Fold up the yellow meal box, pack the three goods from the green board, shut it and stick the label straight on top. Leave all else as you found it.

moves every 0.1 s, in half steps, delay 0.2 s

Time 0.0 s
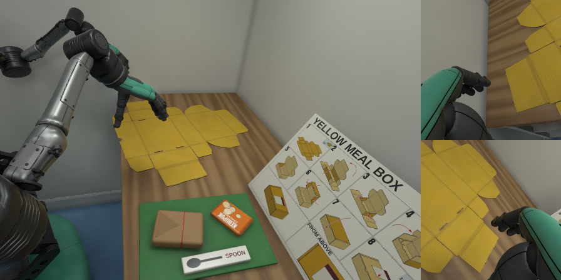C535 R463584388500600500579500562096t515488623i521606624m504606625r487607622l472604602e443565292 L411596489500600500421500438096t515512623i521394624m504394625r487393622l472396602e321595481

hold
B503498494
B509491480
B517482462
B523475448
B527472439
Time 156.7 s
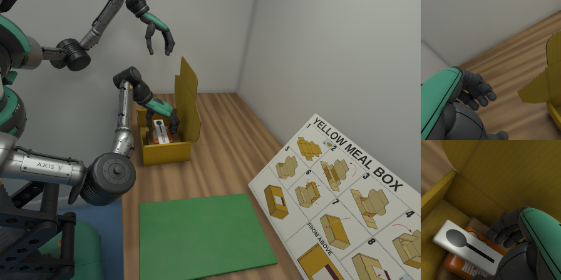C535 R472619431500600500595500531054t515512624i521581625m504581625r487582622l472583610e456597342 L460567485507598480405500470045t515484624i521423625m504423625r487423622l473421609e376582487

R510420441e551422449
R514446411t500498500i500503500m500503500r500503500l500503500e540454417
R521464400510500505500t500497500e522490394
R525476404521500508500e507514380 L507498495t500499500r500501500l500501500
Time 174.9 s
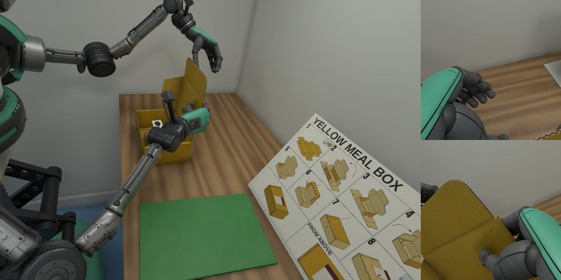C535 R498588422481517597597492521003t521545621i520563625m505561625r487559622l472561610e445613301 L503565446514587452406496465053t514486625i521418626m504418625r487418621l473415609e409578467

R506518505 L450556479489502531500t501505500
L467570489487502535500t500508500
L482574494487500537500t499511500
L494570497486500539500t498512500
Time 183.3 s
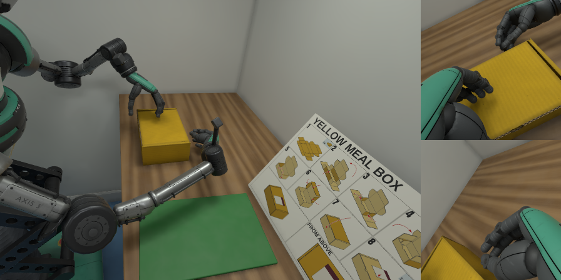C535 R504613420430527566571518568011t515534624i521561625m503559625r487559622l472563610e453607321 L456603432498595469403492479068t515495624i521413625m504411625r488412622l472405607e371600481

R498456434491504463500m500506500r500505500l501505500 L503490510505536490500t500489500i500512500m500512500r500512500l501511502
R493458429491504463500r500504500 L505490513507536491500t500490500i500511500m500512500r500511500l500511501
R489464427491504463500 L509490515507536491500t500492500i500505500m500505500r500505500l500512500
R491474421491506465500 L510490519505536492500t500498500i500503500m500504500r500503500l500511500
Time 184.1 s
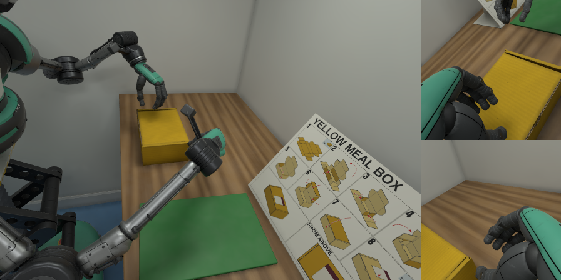C535 R504600388463566565579486559032t515523625i521570626m504570625r487571622l473573610e446605289 L459599438496598480405503531031t515476624i521431625m504430625r487430622l473426610e371597482

R500492388491516471500e441468404 L513494531507536493500i500499500
R500494388490516473500 L515494536507534491500
R498494389492514473500 L517496538505534492500
R500494390493514471500 L518496542507536493500
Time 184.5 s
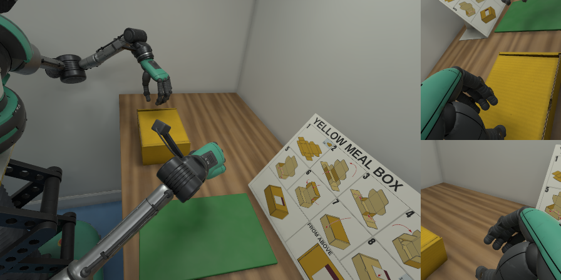C535 R505599365486576563581472551032t515523625i521570626m504570625r487571622l473573610e433599269 L462598445497599485417506555030t515475624i521431625m504430625r487430622l473428610e374595482

R500496388491516471500e416516472 L518498544507536493500
R502498388490516473500 L520498546507536491500
R501500386490516473500 L520498548507536491500
R501504386492514475500 L521498550507536493500
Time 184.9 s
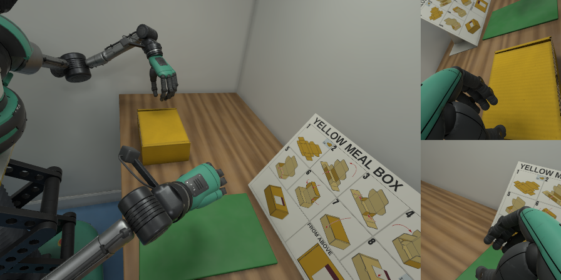C535 R506597342509580559579458545032t515523625i521570626m504570625r487571622l473573610e416602261 L466597454500599490434508575030t515475624i521431625m504430625r487430622l473428610e380592482

R501506386492512477500 L521498550507534493500
R503508386494512479500 L515498536505524494500
R503512386494512481500
R503516386494512481500 L500500502502502498500
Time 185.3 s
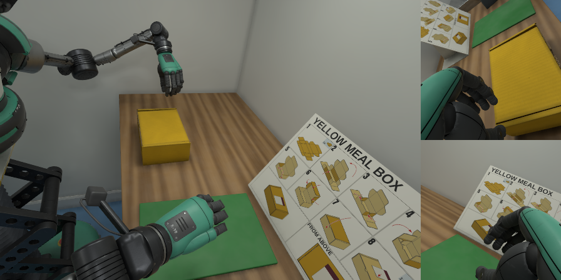C535 R506598319529580553574446541032t515523625i521570626m504570625r487571622l473573610e401609264 L470597464503600493454508588030t515475624i521431625m504430625r487430622l473428610e387588480

R500520388494510481500
R500522388496510482500
R500524390496510482500
R502526392494510481500
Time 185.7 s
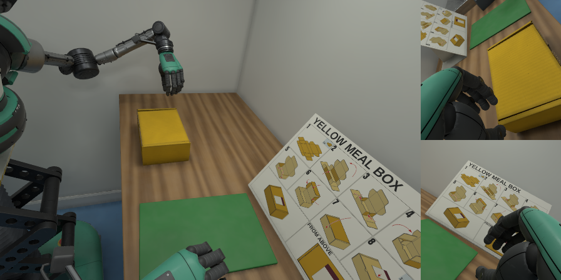C535 R507601295544576547568437537032t515523625i521570626m504570625r487571622l473573610e394614269 L470597464504600494455507589030t515475624i521431625m504430625r487430622l473428610e388588480

R502530394494510483500
R500530396494512483500
R500530398496512482500
R501520430495506487500
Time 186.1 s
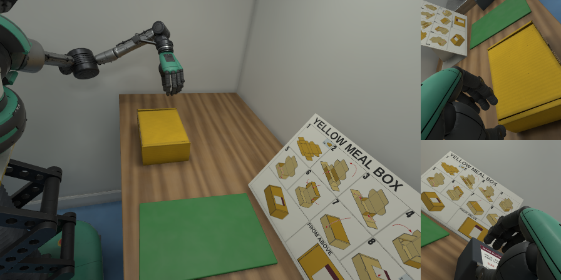C535 R508606275556572541563431536032t515523625i521570626m504570625r487571622l473573610e394616272 L470597464504600494455507589030t515475624i521431625m504430625r487430622l473428610e388588480

R501510472
R500500496
R500498502500502500500
R500498500
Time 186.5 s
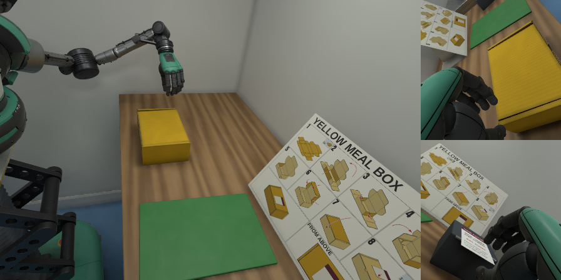C535 R508609263563568537559427535032t515523625i521570626m504570625r487571622l473573610e396618274 L471597464504600494454507589030t515475624i521431625m504430625r487430622l473428610e387588480

hold
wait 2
L498498500
hold
hold
